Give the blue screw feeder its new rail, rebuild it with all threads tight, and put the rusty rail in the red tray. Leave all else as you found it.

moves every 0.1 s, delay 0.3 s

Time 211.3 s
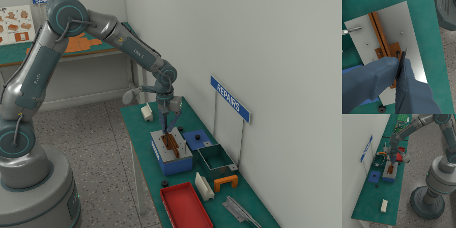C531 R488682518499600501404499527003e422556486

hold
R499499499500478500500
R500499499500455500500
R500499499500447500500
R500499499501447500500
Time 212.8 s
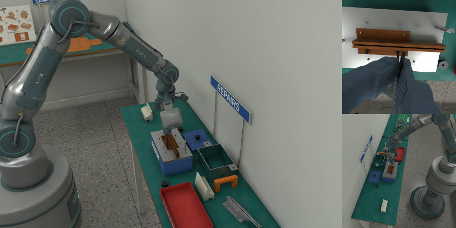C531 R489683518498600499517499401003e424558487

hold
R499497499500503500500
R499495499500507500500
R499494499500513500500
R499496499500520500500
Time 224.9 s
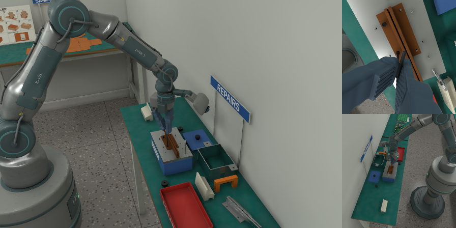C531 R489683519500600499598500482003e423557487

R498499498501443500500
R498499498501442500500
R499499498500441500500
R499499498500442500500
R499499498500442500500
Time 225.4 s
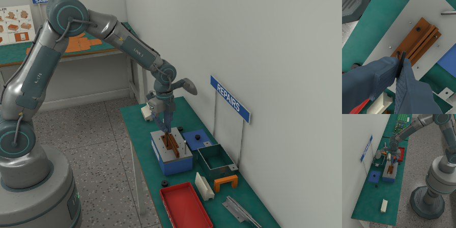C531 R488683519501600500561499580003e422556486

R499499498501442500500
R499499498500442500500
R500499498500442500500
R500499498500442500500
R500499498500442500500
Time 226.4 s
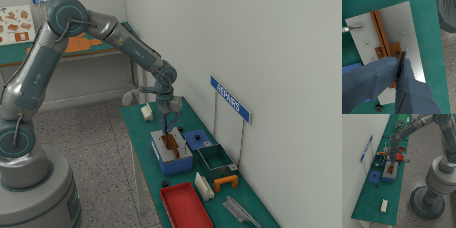C531 R488683518499600501400499500003e423557486

R501498499500442500500
R501498500500442500500
R500499500500442499500
R500499500500446498500
R500499500501466498500
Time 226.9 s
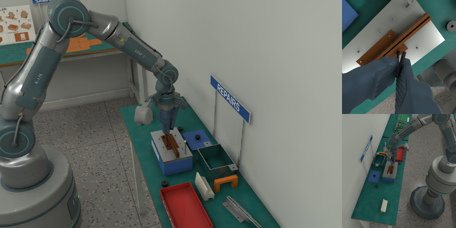C531 R489682518498600500455499411003e424557486

hold
hold
hold
R499496499500503500500
R499494499500506500500
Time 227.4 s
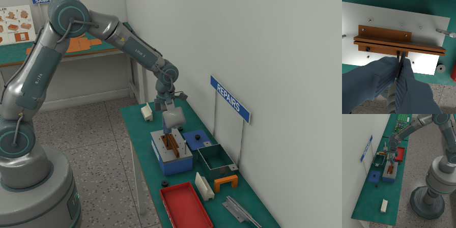C531 R489682518499600500517500401003e423557486

R499494499500512500500
R499496499500520500500
R499498498500535500500
R498499498500550500500
R498499498500557500500
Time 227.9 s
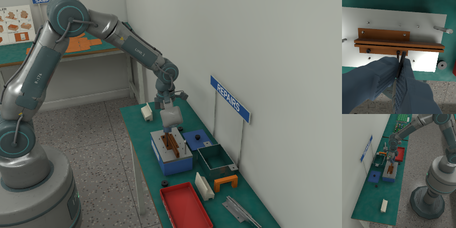C531 R489681518499600500503500400003e422557486

R498498499500558501500
R498498499500558501500
R498499499500558500500
R498499499500558500500
R498499500500558501500
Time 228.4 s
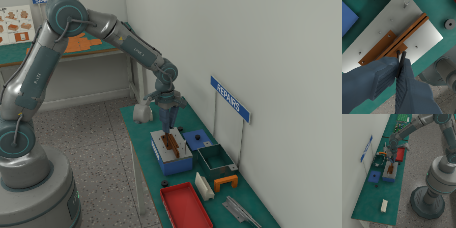C531 R489681518499600501419500442003e422556485

R498499500500558501500
R498499500500558500500
R498498500500559499500
R498498500500559499500
R499498500500558500500
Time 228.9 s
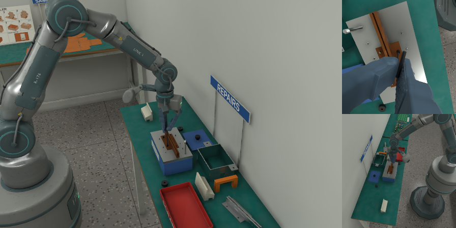C531 R488681518499600501412499547003e422556485

R500499501501558500500
R500499501500559499500
R500499500500559499500
R500498500500559499500
R500498499500559500500
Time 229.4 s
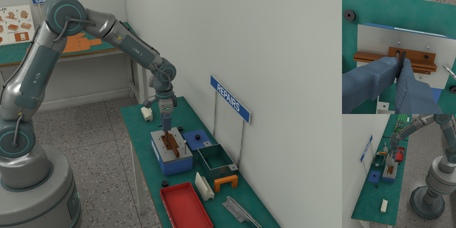C531 R488681519501600501504499600003e421556486

R500499499500558500500
R500499499500558500500
R500499499499559500500
R500498499499557500500
R500499499499545499500
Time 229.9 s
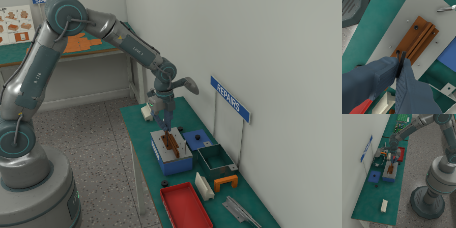C531 R489681519501600500592500540003e422556486

R500499498499530499500
R500499499500515500500
R500499499500505500500
R499499499500501500500
hold
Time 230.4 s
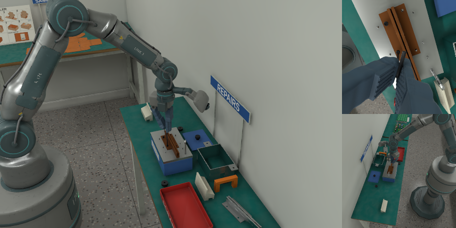C531 R489681519500600498592499460003e422557487

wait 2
R499500499
R499500499500501500500
R499500499
R499500499
R499501499
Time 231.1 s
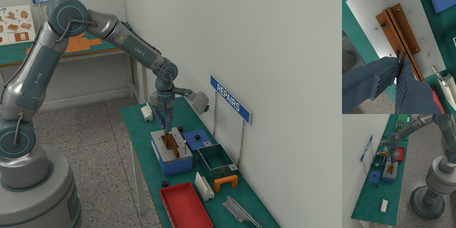C531 R489681519500600499591500458003e422557487

R499501499
hold
hold
hold
R499499499500475500500
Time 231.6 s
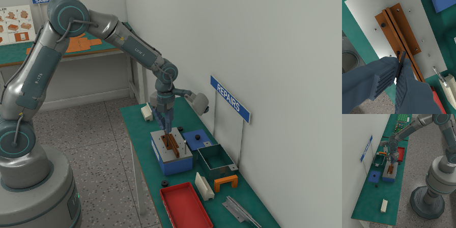C531 R489682519500600499591500458003e423557487

R499499500501451500500
R498499500501442500500
R498499499501442500500
R498499499500442500500
R498499499500442500500
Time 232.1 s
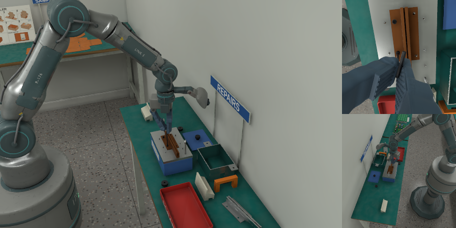C531 R489682519500600499599500515003e422557487

R498499499501442500500
R498499498501442500500
R499499498501442500500
R499499498500442500500
R499499498500442500500
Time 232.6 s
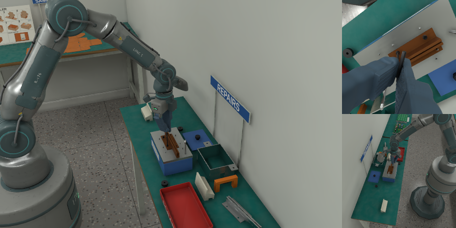C531 R488682519501600500530499595003e422556486

R499499498500442500500
R500499498500442500500
R500499498500442500500
R500499498500442500500
R500499499500442500500
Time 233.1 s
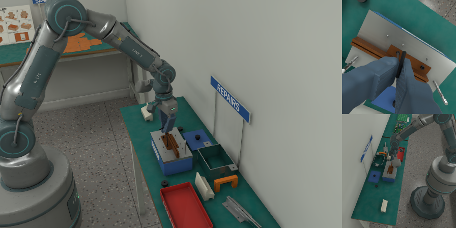C531 R488682518501600501428499570003e422556486

R501499499500442500500
R501499499500442500500
R500499499500442500500
R500499499500442499500
R500499500500442499500
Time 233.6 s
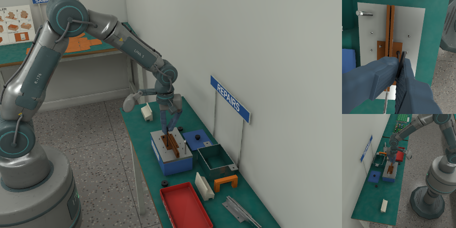C531 R489682518498600501410499457003e423557486

R500499500500442499500
R500499500500441500500
R500499500501446500500
R499499500501467499500
R499499499501489499500
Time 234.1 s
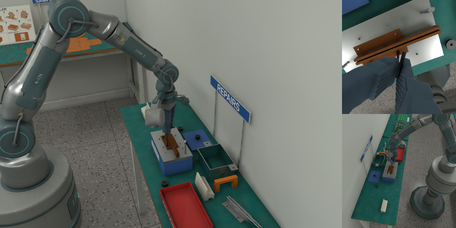C531 R489682518498600499498499400003e423557486

R499499499500498499500
R500499499500500500500
hold
R499496499500503500500
R499494499500507499500
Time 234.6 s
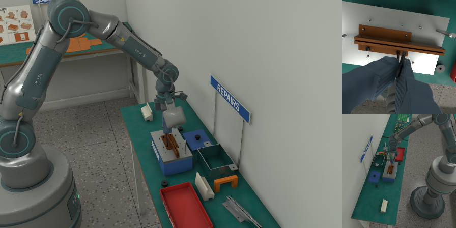C531 R489682518499600499518500402003e423557486

R499495499500512499500
R499497499500519500500
R499497499500535500500
R498498499500551500500
R498499498500557500500
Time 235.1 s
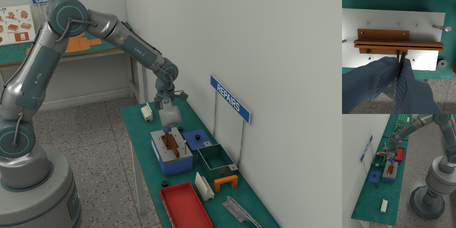C531 R489681518499600500499500400003e422557486

R498499498500558501500
R498498499500558501500
R498498499500558500500
R498499500500558500500
R498499500500559500500
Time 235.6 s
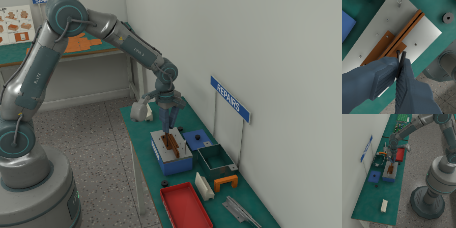C531 R488681518499600501413499451003e422556485

R498499500500559500500
R498498500501558500500
R499498500501558500500
R499499500500559500500
R499499500500559500500
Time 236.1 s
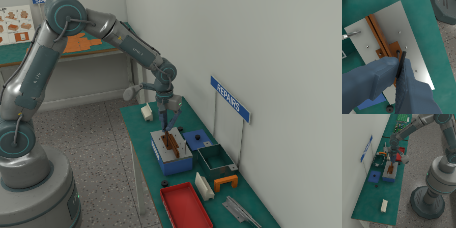C531 R488681519500600501418499557003e421556485

R499499500500558500500
R500498500500558500500
R500499500500559499500
R500499500500559499500
R500498500500559500500
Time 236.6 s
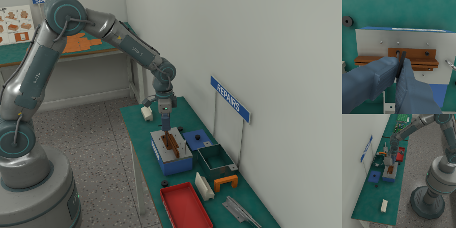C531 R488681519501600501515499599003e421556486

R500498500500559500500
R500499499499558500500
R500499499499558500500
R500499499499556499500
R500499498499545499500
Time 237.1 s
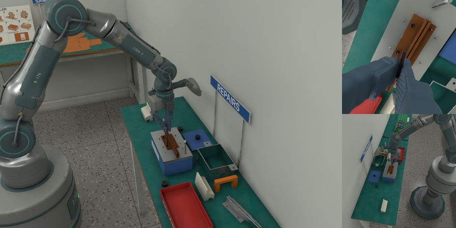C531 R489681519500600499598500519003e422556486

R500499499500531500500
R500499499500516500500
R499499499500505500500
hold
R499498499500500500500
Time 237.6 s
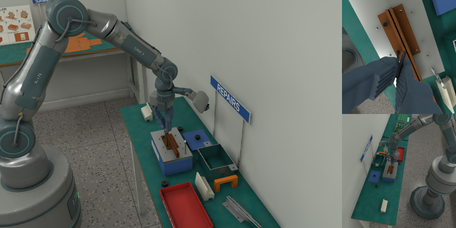C531 R489681519500600499591500459003e422557487

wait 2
R499500499
R499501499500501500500
R500501499
R500501499
R499501499
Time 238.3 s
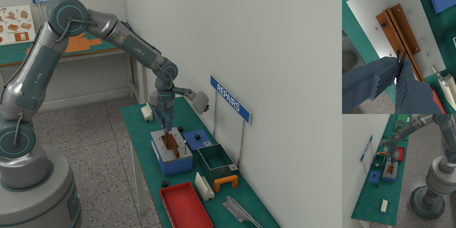C531 R489681519500600499591500458003e422557487

R499501499
hold
hold
R499499499
R498498499
R498497499
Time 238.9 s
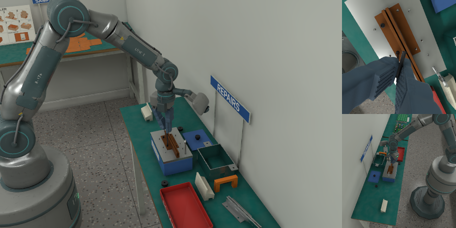C531 R489682519500600499590500457003e423557487

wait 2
R499499499
R499500499
hold
R499501499
hold
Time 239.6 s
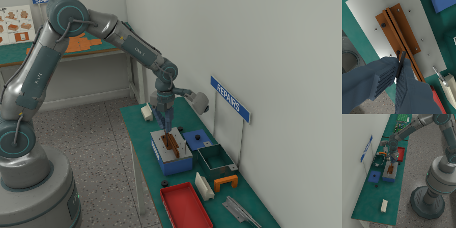C531 R489681519500600499591500457003e422557487

R499500499
hold
hold
R499499499501475500500
R499500499501450500500
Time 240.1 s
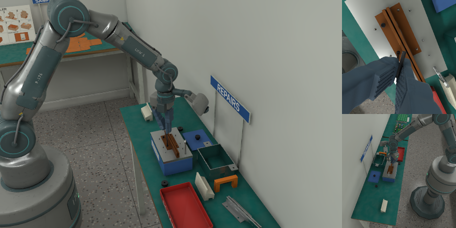C531 R489682519500600499591500457003e423557487

R498499500500443500500
R498499500500443500500
R498499499501442500500
R498499498501442500500
R498499498501442500500
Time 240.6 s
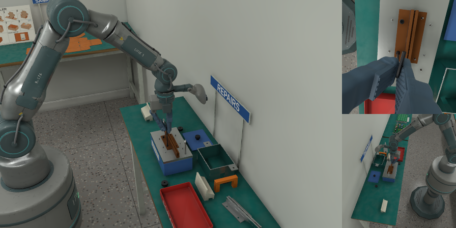C531 R489682519501600498593500536003e422557487

R498499498500442500500
R499499498500442500500
R499499498500442500500
R499499498500442500500
R499499498500442500500
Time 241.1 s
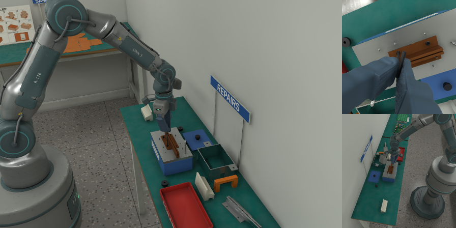C531 R488682519502600500509499600003e421556486

R500499498500442500500
R500499498500442500500
R500499499500441500500
R500499499500441500500
R500499499500442500500
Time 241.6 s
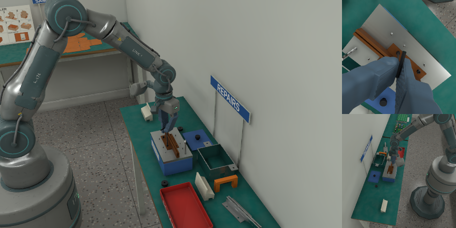C531 R488682518500600502415499553003e422556485

R500499499500442500500
R500499499500442500500
R500499499500442499500
R500499500501442499500
R500499500500442499500
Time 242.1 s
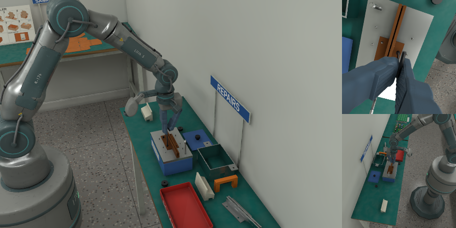C531 R489682518498600501415499447003e423557486

R500499500500442500500
R500499500500446500500
R500499500501467499500
R499499499501489499500
hold
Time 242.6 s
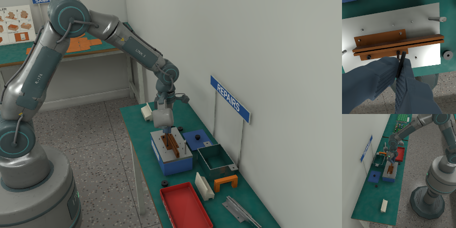C531 R489682518498600499507499400003e423557486

R499499499500500500500
hold
R499496500500503500500
R499494499500506500500
R499495499500512500500
R499497499500520500500
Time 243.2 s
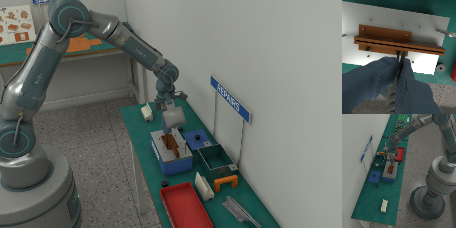C531 R489682518499600500517500401003e423557486

R499497499500536500500
R499498498500550500500
R498499498500557500500
R498499498500558500500
R498498499500558500500
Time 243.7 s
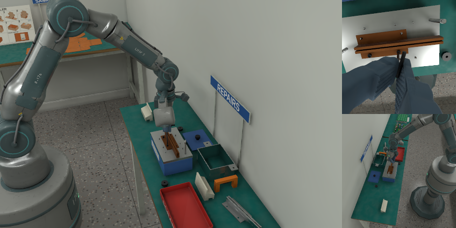C531 R489680518499600500472500404003e422556486

R498498499500558501500
R498499499500558501500
R498499500500558500500
R498499500500559500500
R498498500500559500500
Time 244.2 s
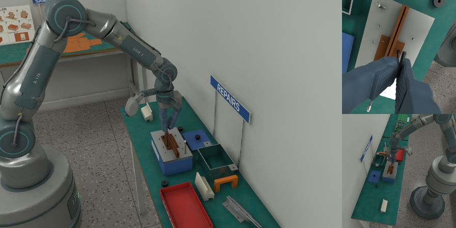C531 R488680518499600501402499482003e422556485

R499499500500558500500
R499499500500558500500
R499499500501559500500
R499498500501559499500
R500498500500558499500
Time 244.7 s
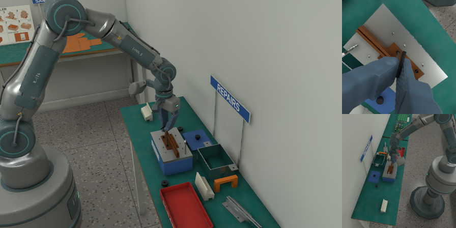C531 R488681518500600501441500581003e421556486

R500498501500558500500
R500499501500559500500
R500499500500559500500
R500499499500559500500
R500498499499558500500
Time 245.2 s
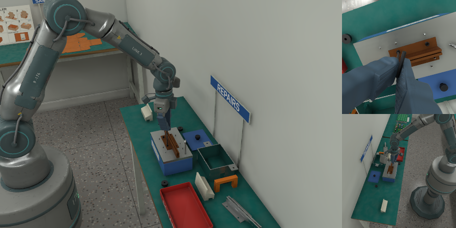C531 R488680519501600500547499588003e421556486

R500498499499558499500
R500499499499556499500
R500499498500545500500
R500499498500531500500
R499499499500516500500
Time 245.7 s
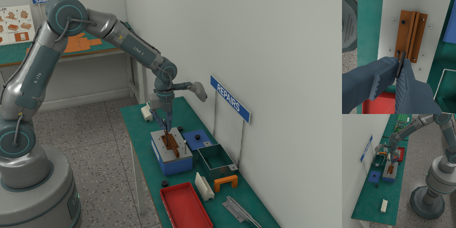C531 R489681519501600499600499497003e422556486

R499499500500505500500
R499499499500501500500
hold
hold
hold
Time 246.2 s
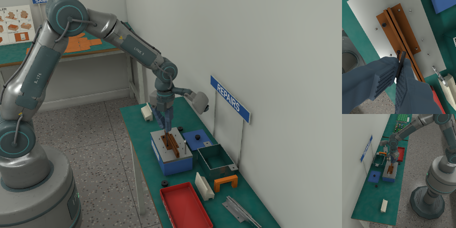C531 R489681519500600499591500458003e422557486

hold
R500500500
hold
R499500499
R499501499
R499501499
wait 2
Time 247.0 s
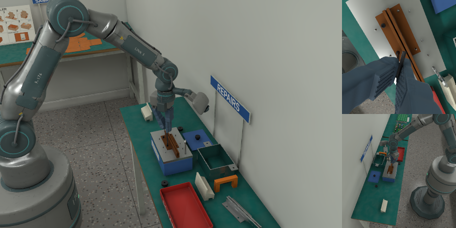C531 R489681519500600499591500458003e422557487

R499499499
R499497499
hold
R499497499
hold
R499499499
R499500499
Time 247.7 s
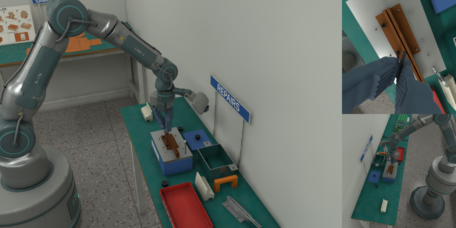C531 R489681519500600499591500458003e422557486

R499500499
R499500499
R499501499
hold
hold
R499499499
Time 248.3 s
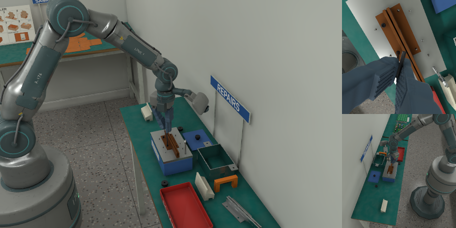C531 R489681519500600499591500458003e422557487

R499497499
hold
R499497499
hold
R500499499
R500500499
R499500499
R499500499
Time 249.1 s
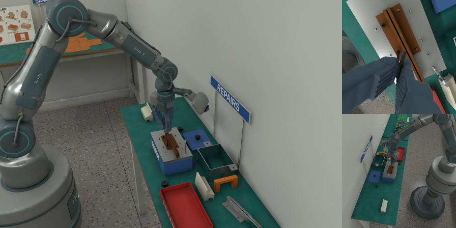C531 R489681519500600499591500458003e422557486

R499501499
hold
hold
hold
hold
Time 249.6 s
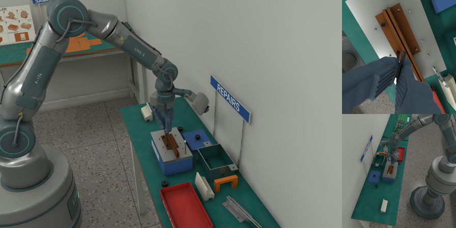C531 R489682519500600499591500458003e423557487

R499499499500476500500
R498499500500451500500
R498499500500442500500
R498499499501442500500
R498499499501442500500
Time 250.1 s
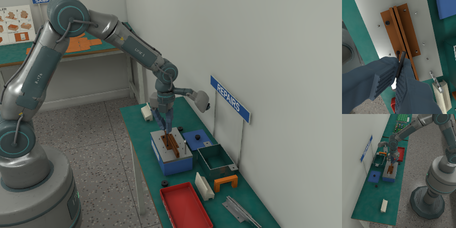C531 R489682519500600499600500493003e422557487

R498499499501442500500
R498499499500442500500
R498499498500442500500
R499499498501442500500
R499499498501442501500
